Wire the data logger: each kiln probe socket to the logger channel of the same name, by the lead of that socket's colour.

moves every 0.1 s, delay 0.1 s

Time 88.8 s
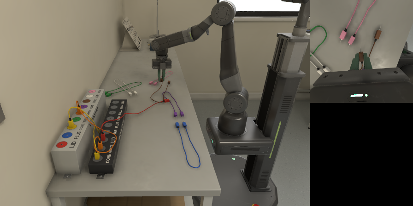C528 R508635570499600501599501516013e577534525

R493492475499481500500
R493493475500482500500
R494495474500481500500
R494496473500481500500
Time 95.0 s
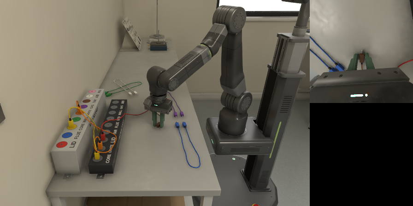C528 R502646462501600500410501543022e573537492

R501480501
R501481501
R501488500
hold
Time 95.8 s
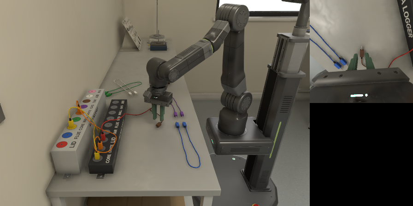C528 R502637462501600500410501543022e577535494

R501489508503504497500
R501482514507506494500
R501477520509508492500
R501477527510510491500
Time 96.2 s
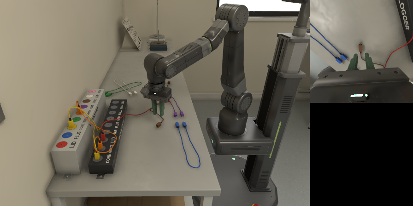C528 R502631467507600507413503549022e576535495

R501482532511511490500
R501490536511511490500
R501495538511510490500
R501497540512510490500
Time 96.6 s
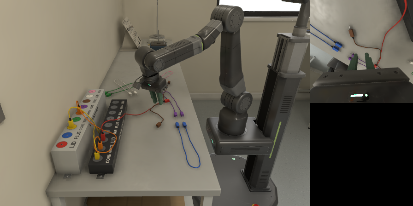C528 R502625481523595519423506563022e572536495

R500498540512511490500
R501499540511511490500
R501499540511510490500
R501501538512510490500
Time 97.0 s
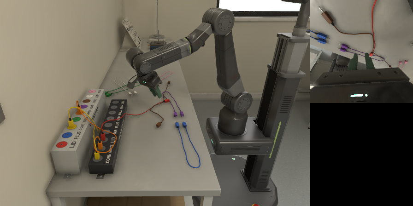C528 R502624498541586529435506575022e563539496

R501505535511510490500
R501512531510509491500
R501518526509508493500
R501518519506505495500
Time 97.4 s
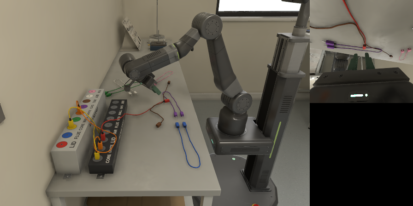C528 R502628512557574535447502585022e553544498

R501513512503503498500
R501507506
R501502502500500500500
hold
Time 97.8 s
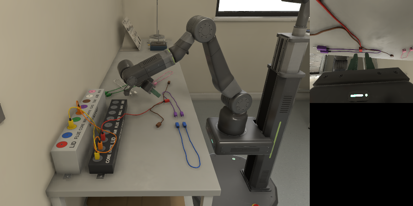C528 R502633517561571535450500587022e547547499

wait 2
R508503504500501500500
R516508508500502500500
R524512512500503500500
R528516514500504500500
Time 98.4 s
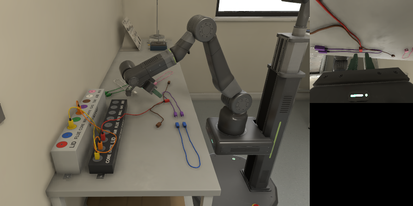C528 R505635518562571534452500587022e548546500

R522516511500503500500
R512515506500502500500
R505513502
R502509500
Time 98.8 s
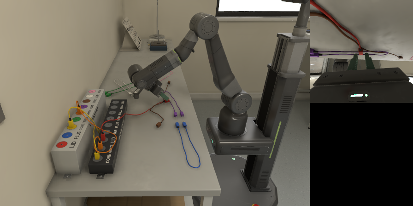C528 R514642523564570532455500590022e550545502

R501504500
hold
hold
R501500500500500500478
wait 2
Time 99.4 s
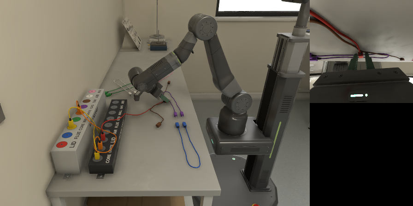C528 R514644523564570532456500590022e549545502

hold
hold
hold
R501495500
R501486499
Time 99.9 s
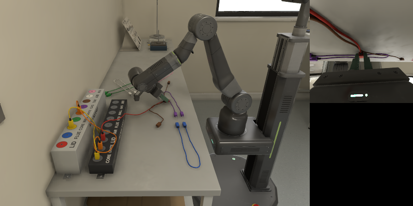C528 R514644523564570532456500590013e549546502

R501478500
R501476500
R501481500
hold
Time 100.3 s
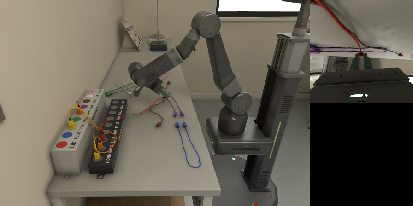C528 R514636523564570531456500590013e553543503

hold
hold
hold
R497495495499500503500
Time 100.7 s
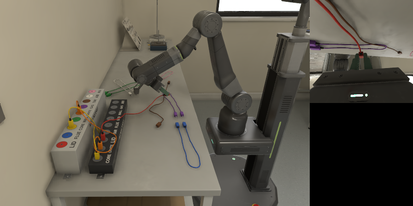C528 R514634523564570532456500590013e554543503

R493489487498501506500
R488481477498502510500
R482476468497503513500
R478476461496504515500
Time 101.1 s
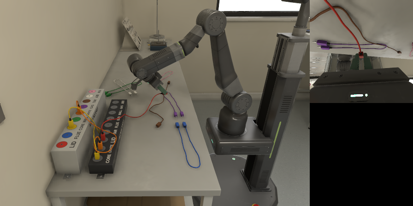C528 R510629515556577529458497591013e558541502

R476479457496504516500
R474484454496504516500
R473488452496504516500
R472492452496504516500
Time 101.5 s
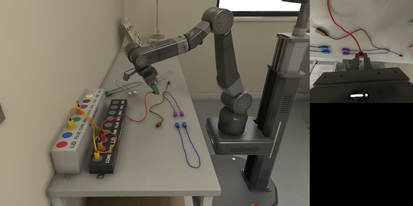C528 R499620496538590522464493593013e563539499

R472493452495504516500
R472493452495504517500
R472492452496504517500
R471492451496503517500
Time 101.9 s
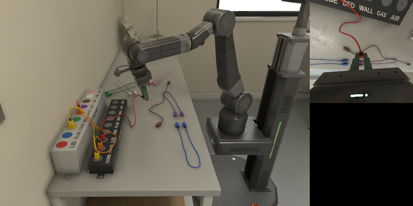C528 R487617475516598514471491595013e564540493

R471492451496503517500
R471491452496504517500
R471491452496504517500
R471491452496503516500
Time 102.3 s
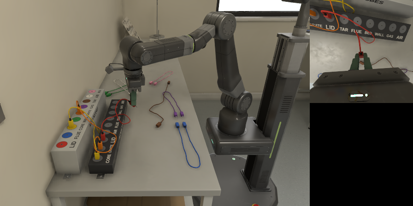C528 R474613454493599509479490597013e562542486

R471491452496503517500
R471491453495504517500
R471490453495504517500
R471489453496504517500
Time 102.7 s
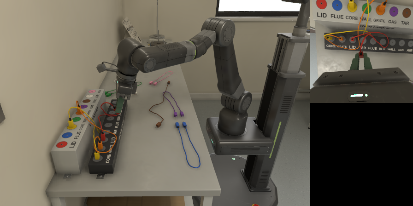C528 R461610433470595504487492599013e559546477

R471490452496503517500
R471490453496503517500
R470489455496504517500
R468492460496504517500
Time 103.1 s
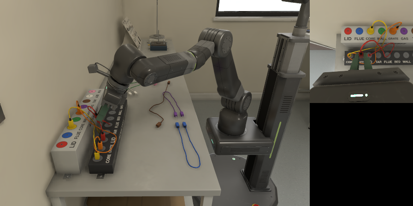C528 R449605412448585501494495600013e555554466

R464497468497503517500
R458504481497502514500
R456510492498502510500
R462515499499501506500
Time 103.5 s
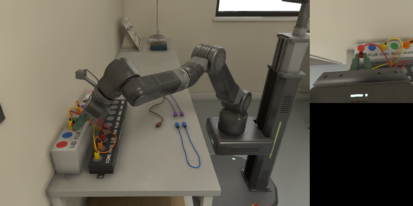C528 R432605400431573500499499600013e547566455

R474517501499500503500
R486512502
R494508502500500501500
hold
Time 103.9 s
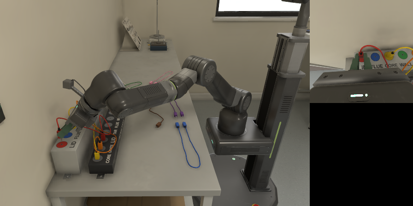C528 R422611400429570500500500600013e539576452

hold
R501499501
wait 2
R501501501
R501504501
R501506501500500499500
